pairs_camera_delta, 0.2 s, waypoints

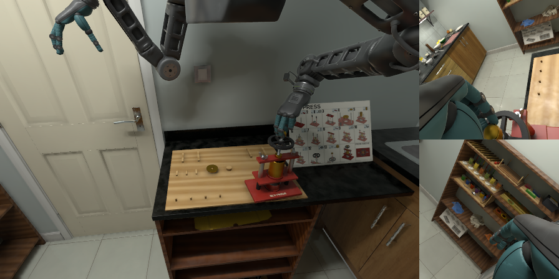R -425 -296 632, 2 86 52, -94 19 -28, 96, tips 15 -12 123, 21 106 124, 4 106 125, -13 107 122. L 255 -26 671, 2 86 51, 70 -38 61, 18, tips 15 -29 124, 24 -62 125, 6 -63 125, -10 -43 56. Base. Camera 1465, -2 -86 -51

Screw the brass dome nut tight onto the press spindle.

R: position x=+0 y=+0 z=+0 | L: position x=+0 y=+1 z=+0 rotation rx=+0.0 ry=+0.0 rz=+0.1 grip=-15 thumb thumb_x=+1 thumb_y=-15 thumb_z=-4 index index_x=-1 index_y=+9 index_z=-3 middle middle_x=+1 middle_y=+7 middle_z=-2 | base forward=+0 left=+0 turn_left=+0.0
